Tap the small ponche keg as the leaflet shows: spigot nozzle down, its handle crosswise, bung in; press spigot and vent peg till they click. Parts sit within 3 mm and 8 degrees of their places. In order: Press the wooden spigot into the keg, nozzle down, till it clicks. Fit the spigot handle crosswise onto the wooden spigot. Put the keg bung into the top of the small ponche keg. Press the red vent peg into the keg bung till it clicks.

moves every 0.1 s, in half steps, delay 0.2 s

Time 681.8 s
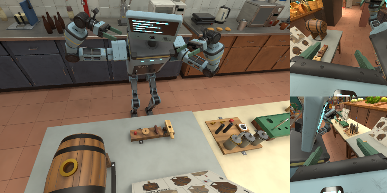C547 R465586452594530486488489401110e373633476 L560601438415532459466525591110e638652475

hold
B504499499
B516495496
B531490492
B544486488
B551484486
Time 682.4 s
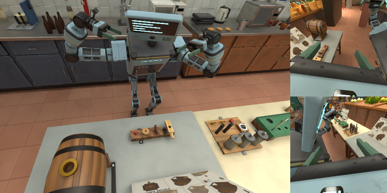C547 R464585449594530485487489401110e372633474 L560600435414532460467526591110e638652471

B554483485
B552483486
B544486488
B532490491
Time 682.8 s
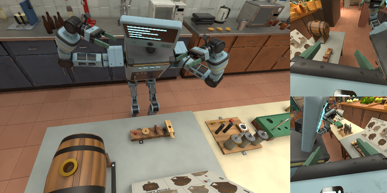C547 R459586427593530481483489402110e368633457 L554601408413532463470525592110e634652445

B518495495
hold
hold
hold
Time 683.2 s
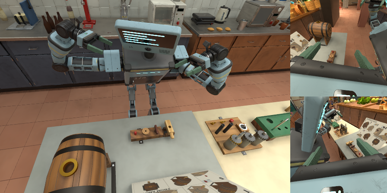C547 R455586414593530479481489402110e365633446 L550601394412532466473525593110e630652425

hold
hold
hold
hold
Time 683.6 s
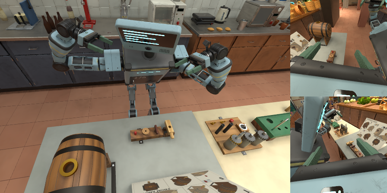C547 R456586416593530479481489402110e365633446 L550601395412532465473525593110e630652426

hold
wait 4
Re499498504
hold
Re497496505
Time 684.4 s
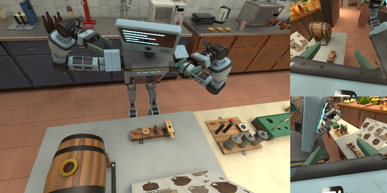C547 R456586415593530479481489402110e365633446 L550601395412532465473525593110e630652426

Re495494515
Re496492523
R498504498502500500475
R496512489506504499500e513538435 L504500501
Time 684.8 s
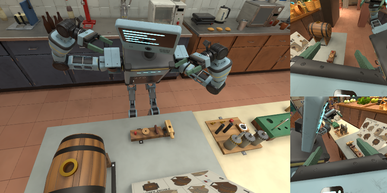C547 R456586415593530479481489402110e365632448 L550601395412532465473525593110e630652426

R496518476510506496500e516552406 L508500501
R498524466513508496500e518546430 L510500498e502504502
R502540451522512496500e513544457 L514500502e508502509
R512550439528514495500 L517498505e508504509
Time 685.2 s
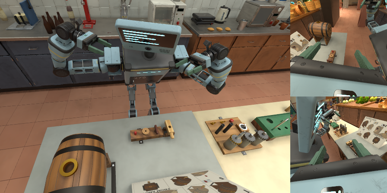C547 R455589412593530478478494403085e367638438 L551601395412532465472525593110e631652426

R531550436528512497500e504510487 L519500505e505504507
R546544439527510501500e507492483 L521502502e508504509
R552534448523510504500e515486461 L523500504
R557528457519508505500 L523500504
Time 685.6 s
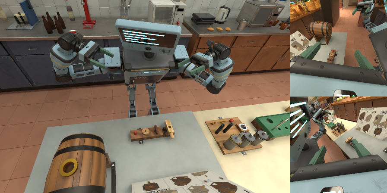C547 R460598399591532475470514406085e369645432 L555601396412532465473525593110e632653428

R561526463517508505500 L523500504
R573528463520510509500 L527500503
R587530462520510513500 L533500504
R595532463520512513500 L536500506
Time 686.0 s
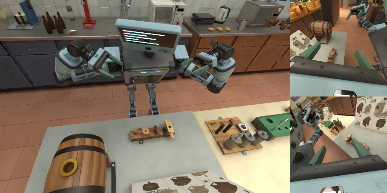C547 R472605390588540475463527411085e375643420 L560601397412532465473525593110e634654430

R596536467519516515500 L536500506
R594538469517518517500 L536500506
R594540471515518518500 L536500508
R593546474513520518500 L536502506
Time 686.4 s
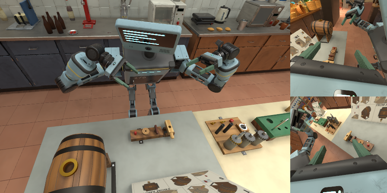C547 R492612383581553474451534420085e390638401 L567600398412532465473525593110e637655434

R589550474511524518500 L536500506
R587554475507526519500 L536500506
R585560475505528519500 L536500506
R581566476503530520500 L538500506
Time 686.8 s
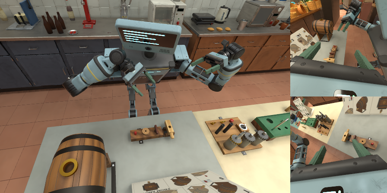C547 R512622377568566467435534432085e409631388 L575601400412532465473525593110e639656438

R575568475500532520500 L536500506
R567568476495532519500 L534500506
R561568477491532518500e590484490 L536500506
R553568477486530515500 L534500506
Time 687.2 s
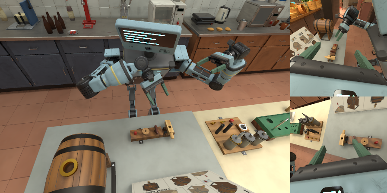C547 R529636372548575455417523449085e431626381 L583601401412532465473525593110e641656441

R549564477482530513500 L531500505
R543558478480530512500 L527500503
R537554479477528510500 L525500504
R528562477479522508500 L521500504
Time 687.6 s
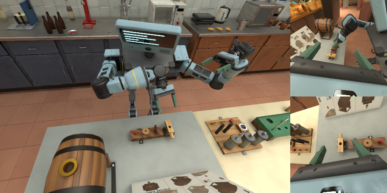C547 R541650367528573438406509468085e450625380 L590601402412532465473525593110e643656444

R522574474483516507500 L517500503
R514570475490508504500 L513500502
R507554481496502501500 L510500500
R500532490 L506500501
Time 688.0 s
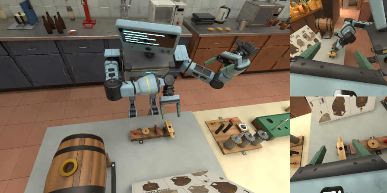C547 R546664361513565425402500482085e464628381 L594601403412532465473525593110e644656445

R500512498
R500502500
hold
R500502500500500500477
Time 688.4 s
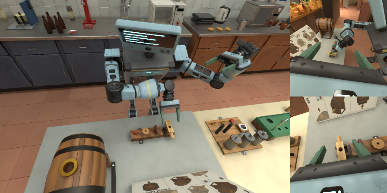C547 R547670359513564424402500483085e465633381 L595601403412532465473525593110e644656446

R501518496e500502500
R500538490
R500556486
R499566484
R500560488
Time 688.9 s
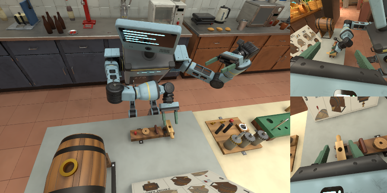C547 R547675358513564424402500483062e465634381 L595601403412532465473525593110e644656446

R499546496
R500526500
R500512500
hold
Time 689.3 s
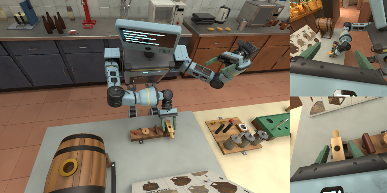C547 R547687356513564424402500483062e465641380 L595601403412532465473525593110e644656446

hold
R500498502500500500460
R500498500500500500460
R500500500500500500460
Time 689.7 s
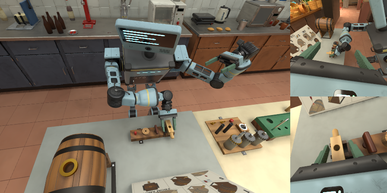C547 R547688356513564424402500483060e465642381 L595601403412532465473525593110e644656446

R500500500500500500462
hold
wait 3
R500478500
R498454498
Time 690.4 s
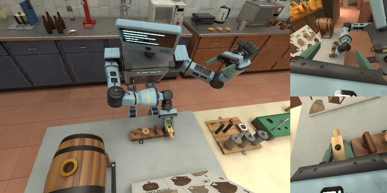C547 R547688356513564424402500483032e465642381 L595601403412532465473525593110e644656446

R489430498e486456498
R477422496e475450498
R452430490
R429452488
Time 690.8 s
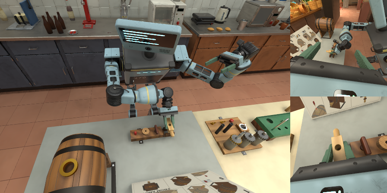C547 R546679356513564424402500482032e464637380 L595601403412532465473525593110e644656446

R410474483
R400490483
R396496484e392496507
R396498484e393498515
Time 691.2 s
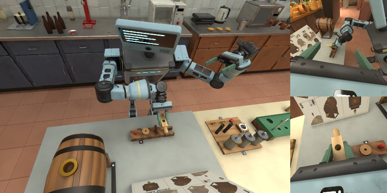C547 R532668353514564424402500482032e449631379 L595601403412532465473525593110e644656446

R398498483e396500522
R398498483e396500531
R398498483 Le497502494
R398498483
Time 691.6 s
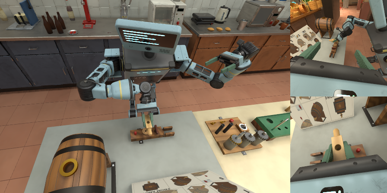C547 R510667350514564424402500482032e426631382 L595601403412532465473525593110e644656446

R398498483
R398496483e401504562
R396498484e411504569
R398496483e414508574
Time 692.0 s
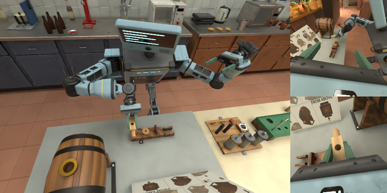C547 R488667346514564425402500482032e403633391 L595601403412532465473525593110e644656446

R397498481e424510576
R397498481
R397498481
R397500481
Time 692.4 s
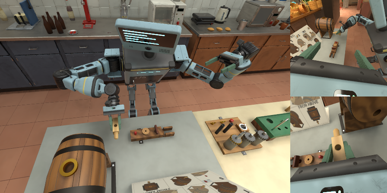C547 R466667342514564425402500482032e385634407 L595601403412532465473525593110e644656446

R399500481
R407498482
R424498485
R448500491498502500500
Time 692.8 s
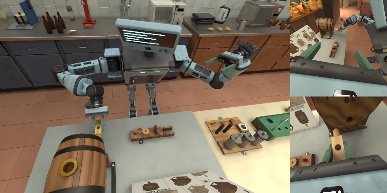C547 R444667338514565425402500482032e373638423 L595601403412532465473525593110e644656446

R473500495 L500500500
hold
hold
hold
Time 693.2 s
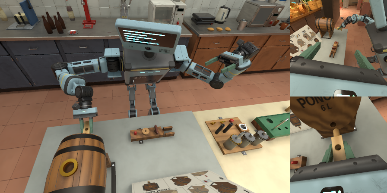C547 R432666336513564424401500483032e369639431 L595601403412532465473525593110e644656446

hold
R508498497
R513496492
R514496485
R511496480
